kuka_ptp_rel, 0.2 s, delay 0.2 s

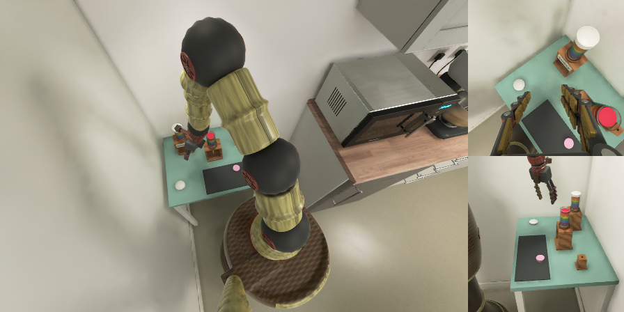R joints -7 29 14 119 87 10 62, 567 114 231, 27 20 -94, 63 -78 2, 71. Torso joints 412. Camera 35 161 1084, 41 -23 -88, -49 -87 0

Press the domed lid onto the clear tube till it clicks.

PTP_REL {A1 -4.14, A2 1.45, A3 5.70, A4 -5.45, A5 3.74, A6 -1.18, A7 -3.00}
